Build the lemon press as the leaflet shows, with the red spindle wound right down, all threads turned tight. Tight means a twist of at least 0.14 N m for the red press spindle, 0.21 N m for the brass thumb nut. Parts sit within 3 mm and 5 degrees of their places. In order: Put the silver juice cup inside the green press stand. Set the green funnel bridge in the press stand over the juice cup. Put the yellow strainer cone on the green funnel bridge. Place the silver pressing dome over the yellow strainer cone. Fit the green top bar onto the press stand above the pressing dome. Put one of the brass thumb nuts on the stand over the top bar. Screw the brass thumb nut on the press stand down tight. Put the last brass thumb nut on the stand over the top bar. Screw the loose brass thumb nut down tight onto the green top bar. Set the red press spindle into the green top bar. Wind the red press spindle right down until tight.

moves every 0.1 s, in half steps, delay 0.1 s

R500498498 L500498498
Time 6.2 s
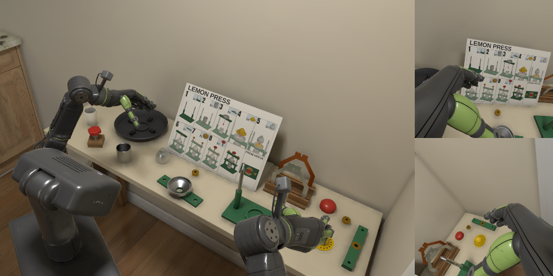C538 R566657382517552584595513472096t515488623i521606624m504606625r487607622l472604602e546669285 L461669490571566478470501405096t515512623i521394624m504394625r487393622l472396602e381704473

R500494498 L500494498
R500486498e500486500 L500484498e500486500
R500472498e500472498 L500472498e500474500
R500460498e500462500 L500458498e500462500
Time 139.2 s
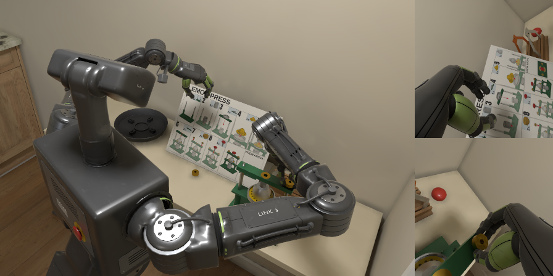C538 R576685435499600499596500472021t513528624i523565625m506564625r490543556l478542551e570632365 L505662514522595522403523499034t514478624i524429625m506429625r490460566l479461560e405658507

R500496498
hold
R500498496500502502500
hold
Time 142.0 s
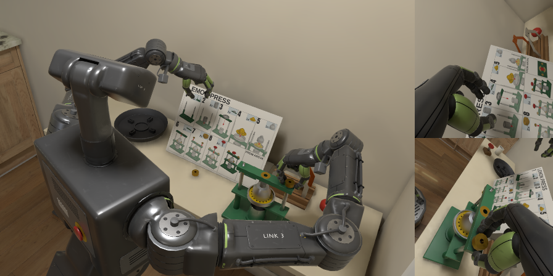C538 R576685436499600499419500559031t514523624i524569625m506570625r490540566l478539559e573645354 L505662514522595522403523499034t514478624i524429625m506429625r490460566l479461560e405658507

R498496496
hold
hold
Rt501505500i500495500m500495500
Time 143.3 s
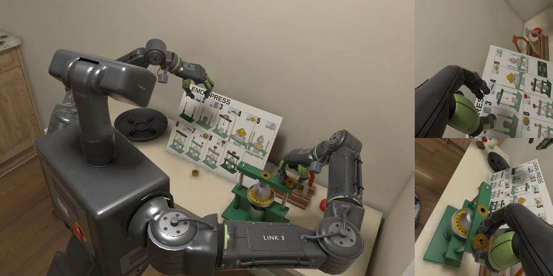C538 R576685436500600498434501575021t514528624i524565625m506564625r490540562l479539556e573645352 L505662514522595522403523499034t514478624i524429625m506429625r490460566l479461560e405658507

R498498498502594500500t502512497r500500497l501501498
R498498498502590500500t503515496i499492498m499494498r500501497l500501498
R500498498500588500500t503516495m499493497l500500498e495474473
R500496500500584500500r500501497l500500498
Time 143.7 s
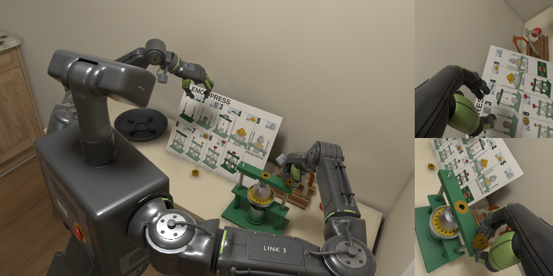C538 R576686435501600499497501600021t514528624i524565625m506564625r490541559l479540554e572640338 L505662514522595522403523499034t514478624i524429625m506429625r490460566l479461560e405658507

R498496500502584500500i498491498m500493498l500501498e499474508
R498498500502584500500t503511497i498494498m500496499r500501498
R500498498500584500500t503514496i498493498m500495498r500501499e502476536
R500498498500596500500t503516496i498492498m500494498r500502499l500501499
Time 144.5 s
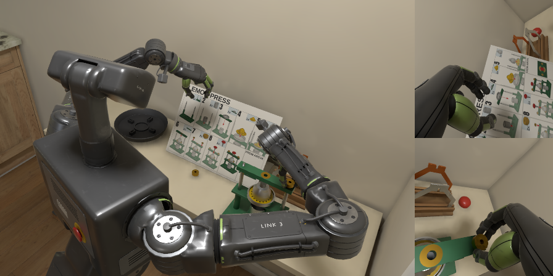C538 R576686435499600500598501520021t514528624i524564625m506563625r490543556l478542551e572632353 L505662514522595522403523499034t514478624i524429625m506429625r490460566l479461560e406658507

R498500498498614500500t504517495e469452607
R498498498498580500500e471454575
R498496498498536500500
R500498496
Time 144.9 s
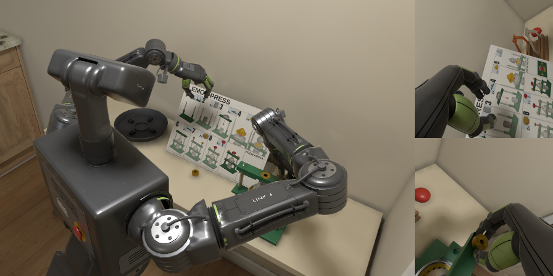C538 R576685435500600499590500455021t513528624i524564625m506564625r490543556l478542551e567624372 L505662515522595522403523499034t514478624i524429625m506429625r490460566l479461560e405658507

R500498496
Rt505514496i498493498m500495498
Rt502506499i499497499m500498499
R500498498500498500500t499499500i500501500m500501500e496488503
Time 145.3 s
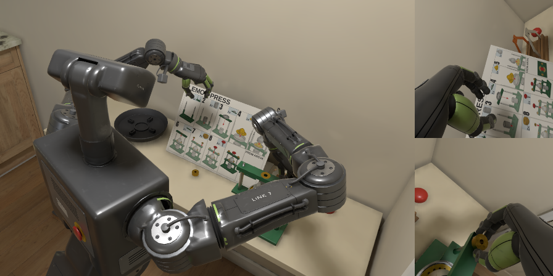C538 R576685435500600499589500454021t514528624i524564625m506563625r490543556l478542551e567624373 L505662514522595522403523499034t514478624i524429625m506429625r490460566l479461560e405658507

R500498498500494500500t499497500i500503500m500503500e496484500
R500498498500486500500t500496500i500504500m500505500e497482496
R500500496500454502500
R500500496500416502500t501499500i500503500m500503500r500499502l500499501
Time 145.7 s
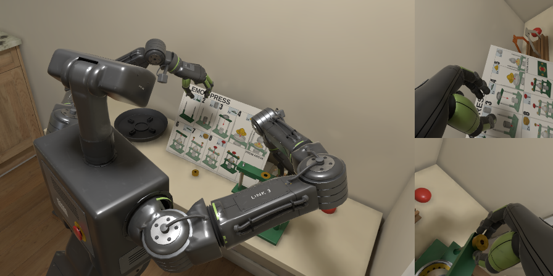C538 R576685435500600499593499463028t513524624i524568625m506567625r490543556l478542551e566621372 L505662515522595522403523499034t514478624i524429625m506429625r490460566l479461560e405658507

R501498494500396500500t501500500r500498504l500498504
R499496494502390498500r500499503l501497504
R498496496502388500500t501500500r500499506l501499505
R500498498500390500500e505524408
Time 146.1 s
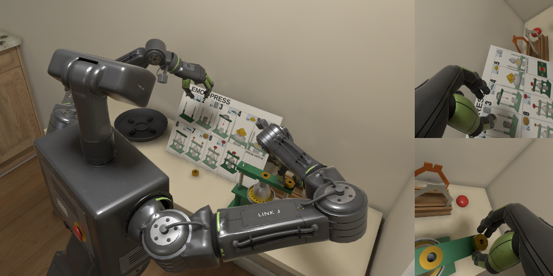C538 R576686435500600499593500537031t514524624i524570626m506569625r490541559l478539554e570622355 L505662514522595522403523499034t514478624i524429625m506429625r490460566l479461560e405658507

R502498500500398500500l500500503
R500498500502410500500r500500502
R500498500502418502500r500500502l500500502
R500498500500420502500
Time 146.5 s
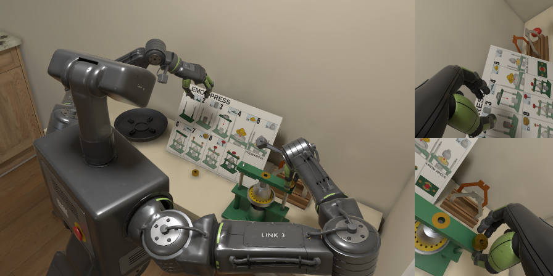C538 R576686435500600499545501589031t514524624i524570626m506569625r490541564l478539558e570627338 L505662514522595522403523499034t514478624i524429625m506429625r490460566l479461560e405658507

R500496500500422500500
R500498498500422498500r500499501l501499501
R500498500500418500500e511558527
R498498500500412500500e511572542
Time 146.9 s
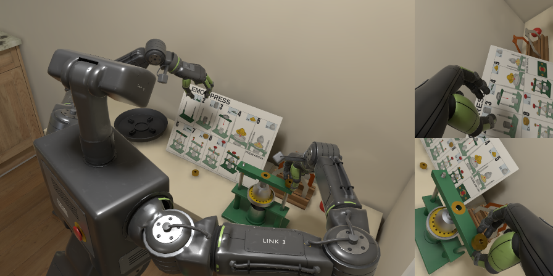C538 R577685435500600499489501599031t514524624i524570626m506569625r490540566l479539560e571632337 L505662514522595522403523499034t514478624i524429625m506429625r490460566l479461560e405658507

R496502498500404500500
R496500498500396500500
R496496500502420500500
R496498500502464500500
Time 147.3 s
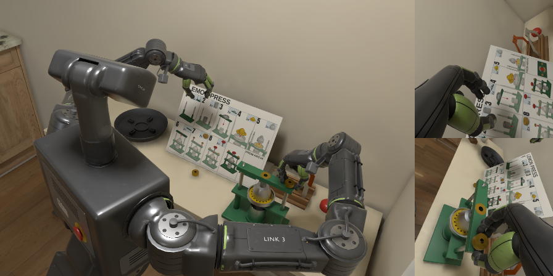C538 R576685435499600499428500569031t514524624i524570626m506570625r490540566l479539560e573643349 L505662514522595522403523499034t514478624i524429625m506429625r490460566l479461560e405658507

R498498498
hold
hold
hold
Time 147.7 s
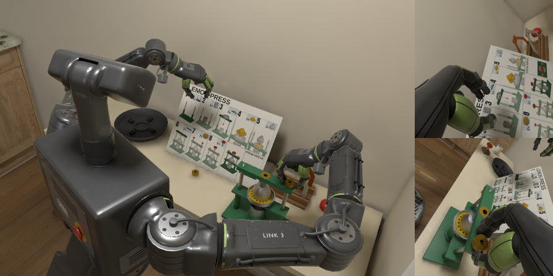C538 R576685435500600500422500563031t514524624i524570626m506570625r490540566l479539560e573643353 L505662514522595522403523499034t514478624i524429625m506429625r490460566l479461560e405658507

Rt501505500i500494500m500496500
hold
Ri500494500m500495500
Rt500499500i500499500m500495500
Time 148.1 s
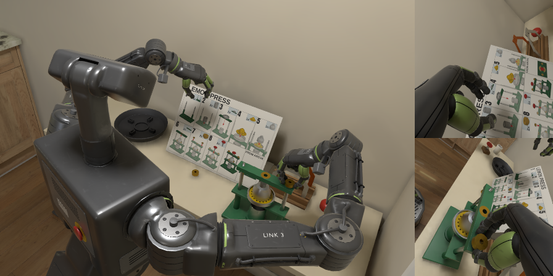C538 R576685436500600500423500563025t515526624i524566626m506566625r490540566l479539560e573643353 L505662514522595522403523499034t514478624i524429625m506429625r490460566l479461560e405658507

Rt500505499i499497499m500499499
Rt501512497i499494498m500497498r500500498l500500498
Rt502515496i499492498m500496498r500500497
Rt501512497i499494498m500497499l501500497
R498498498500514500500i499493498m500496499r500500497
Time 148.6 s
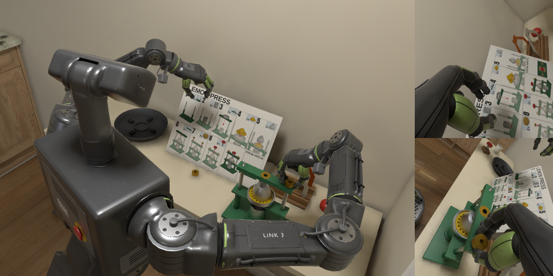C538 R576685436500600500423500563022t515528624i524565626m506564625r491540564l479539558e573643353 L505662514522595522403523499034t514478624i524429625m506429625r490460566l479461560e405658507

R498498498498556498500r500500497l501501497
R498498498500590498500e498484429
R498496498502596500500t503511497r500500497l500500498
R498496498502590500500l500500498
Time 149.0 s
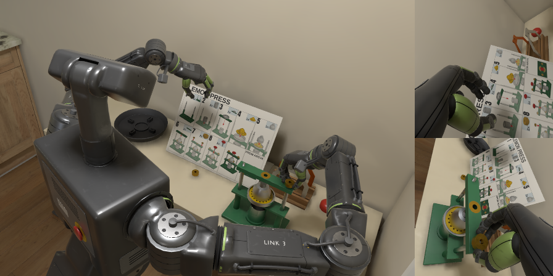C538 R576686435501600499458501591021t514528624i524565625m506564625r491540561l480539555e573642344 L505662514522595522403523499034t514478624i524429625m506429625r490460566l479461560e405658507

R498498498502586500500t504513497i498492498m500496498r499500497l500500498e494472467
R498498500502584500500t504515496i498491498m500495498r499501498l500501498
R498496500500584500500t503511498i499493499m500497499
R498496500500584500500t503513497i499492498m500496499r500501499l500501499e500474516
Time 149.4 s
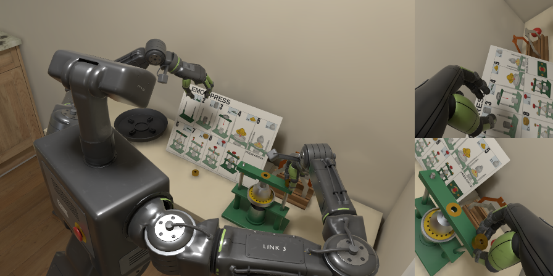C538 R576686435500600499519501598021t514528624i524565626m506564624r490540558l479540552e571637336 L505662514522595522403523499034t514478624i524429625m506429625r490460566l479461560e405658507

R498498500500588500500t503515496i498491497m500495498r500501499l500501499
R498498500500592500500t504517495i498491497m500494498r500501499
R498498500500602500500r500501499l500501499e503480575
R498498500500614500500m500495498r500502499
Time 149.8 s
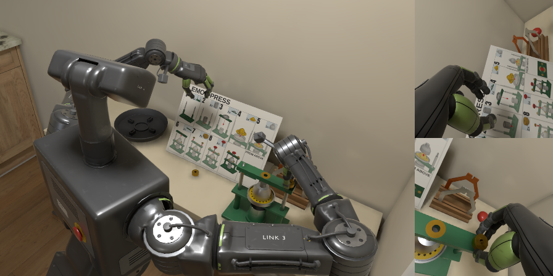C538 R576686435500600499575501566021t514528624i524564625m506563625r490541557l478541551e572632341 L505662514522595522403523499034t514478624i524429625m506429625r490460566l479461560e406658507

R500498500498620500500
R498498500498620500500e486490615
R498498500498620500500e472464614
R498498498498618500500e457436610
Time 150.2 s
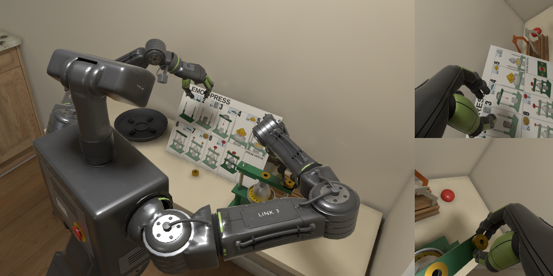C538 R576686435499600500599501487021t513528624i524564625m506563624r490543556l478542551e571629362 L505662514522595522403523499034t514478624i524429625m506429625r490460566l479461560e405658507

R498496498498582498500e463448574
R498496498498536498500
Rt506517495
hold
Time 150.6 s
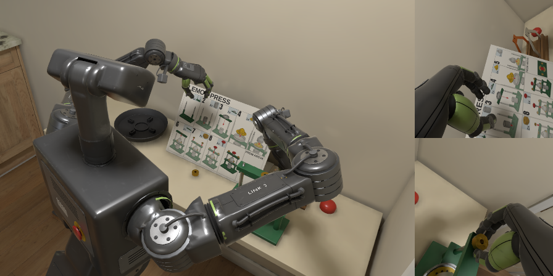C538 R576686435501600499582499443021t513528624i524564625m506564625r490543556l478542551e565620376 L505662515522595522403523499034t514478624i524429625m506429625r490460566l479461560e405658507

hold
R500498498500500502500t504512497i499493498m500496498
R500498498500498502500t501503500i500498500m500499500e496490503
R500496498500492502500t500499500i500501500m500501500e494482501
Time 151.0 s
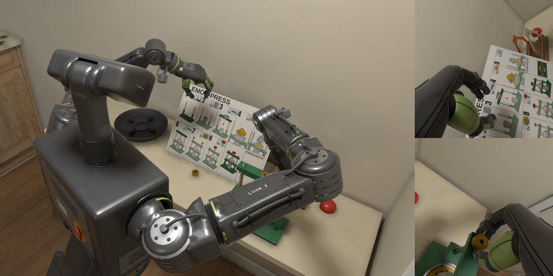C538 R576686435500600499582499443021t514528624i524564625m506564624r490543556l478542551e565620377 L505662514522595522403523499034t514478624i524429625m506429625r490460566l479461560e405658507

R500498498500482502500t500497500i500503500m500504500e497482494
R500498498500444500500t500497500i500504500m500504500
R500500496500404500500
R501498494500384500500t500499500i500503500r500499501l500499501
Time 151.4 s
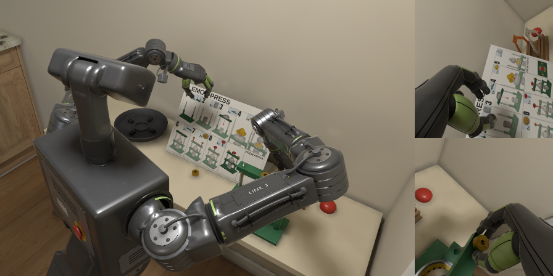C538 R576686435500600499595499469028t514524624i524568626m506568625r490543556l478542551e565616373 L505662515522595521403523499034t514478624i524429625m506429625r490460566l479461560e405658507

R501498494500382500500t501500500m500501500r500499502
R498498496500384500500m500501500r500498506l501498505
R500498500500386500500m500501500r500499504l501499504e508524402
R500498500500398500500r500497504l501498504
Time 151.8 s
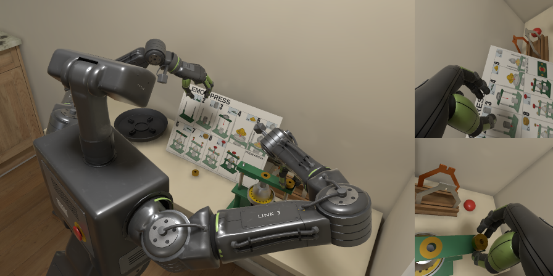C538 R576686435500600499585500552031t514524624i524570626m506569625r490541560l478540554e569619351 L505662514522595522403523499034t514478624i524429625m506429625r490460566l479461560e405658507

R500496500500412500500r500498503l500499504
R500498500500420502500r500499503l500500504
R502498500500422502500m500501500
R502498498502424500500r500501501
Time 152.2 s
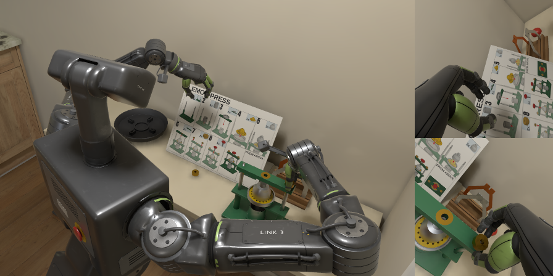C538 R576686435500600499536501593031t514524624i524570626m506569625r490539564l478539559e570624338 L505662514522595522403523499034t514478624i524429625m506429625r490460566l479461560e405658507

R500496498502426500500r500501501
R498498500500422500500r500501501e512556518
R498498500500414500500r500500501e514576534
R498500498500408500500e513580556
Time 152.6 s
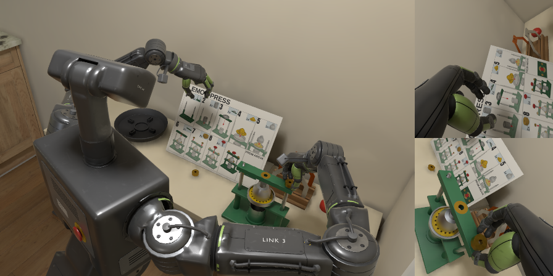C538 R576685435500600499480501598031t514524624i524570626m506570625r490540565l479539560e571632338 L505662514522595522403523499034t514478624i524429625m506429625r490460566l479461560e405658507

R498500498500398498500
R496498500500396498500
R496496502500430500500
R496496500500472500500
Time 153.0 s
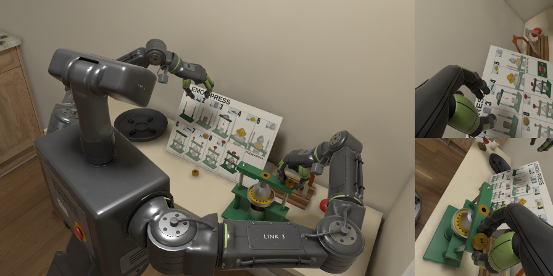C538 R576686436500600500421500562031t514524624i524570626m506570625r491540566l479539560e573643352 L505662514522595522403523499034t514478624i524429625m506429625r490460566l479461560e405658507

hold
hold
hold
hold
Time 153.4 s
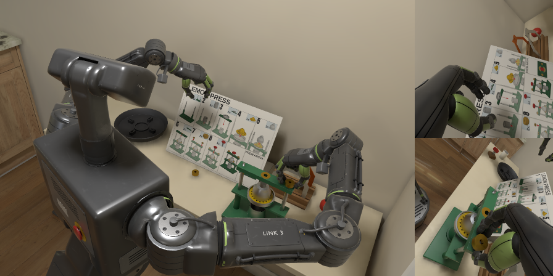C538 R576685435500600500418500557031t514524624i524570626m506570625r491540566l479539560e573644356 L505662514522595522403523499034t514478624i524429625m506429625r490460566l479461560e405658507

Rt501510500i499494500m500489500
hold
Rt500505500i500494500m500495500
Rt501507498i500496499m500497499
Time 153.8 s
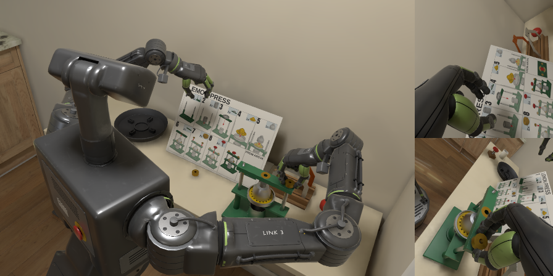C538 R576685436500600499418500557023t515527625i524566626m506564626r491540566l479539560e573644356 L505662514522595522403523499034t514478624i524429625m506429625r490460566l479461560e405658507

Rt502523492i499489496m500490495r500501498l500500498
Rt504536484i497482493m499483491r500500497l501500497
R498498498500526500500t505537483i497482493m499483491
R498496498500572498500t506537483i497481493m499483492r500500497l501501497
R496496498500600498500t506533486i497483494m500486494r500500497e500480417 Le506502501
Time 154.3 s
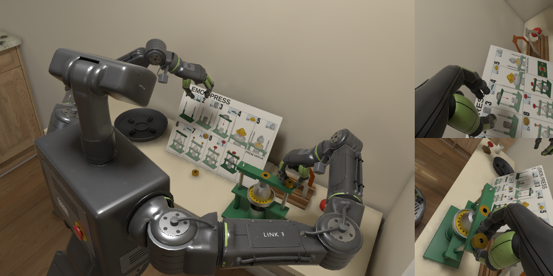C538 R577686436500600499427501569018t514530624i524565625m506562624r491540563l479539557e573644354 L505662514522595522403523499034t514478624i524429625m506429625r490460566l479461560e405658507

R496496498502598500500t505527489i497485495m500489495l500500498
R496496498502592500500t506532486i497483494m500487494r499500497l500500498e494472449
R496496500502588500500t507535484i497482493m499485493l500500498
R498496500502584500500t509536483i496481493m499483492r500501497l500501498
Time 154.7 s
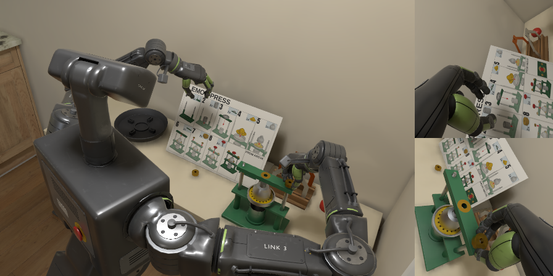C538 R576686435500600499489501599018t511530624i525565625m506563625r490540559l479540554e572639339 L505662514522595522403523499034t514478624i524429625m506429625r490460566l479461560e405658507

R498496500500580500500t511535484i496482494r500501498l500501498
R500496500500554498500t513535484
hold
R502496500500506500500t516534485i496484494m500484493r500501499l500501499
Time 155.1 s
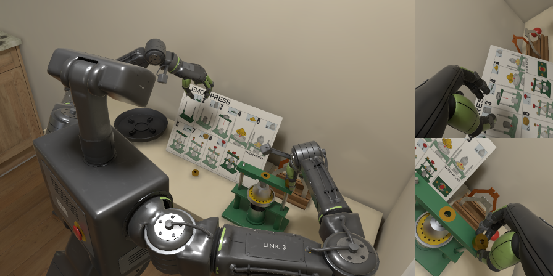C538 R576686435500600499534501594017t507531623i525563625m505563625r490541557l478541552e571636336 L505662514522595522403523499034t514478624i524429625m506429625r490460566l479461560e405658507

Rt516532486i496485494m500485493
Rt517531487r500502499
R500496500500504500500i497485495m499486494
R500496498500530500500t516531487
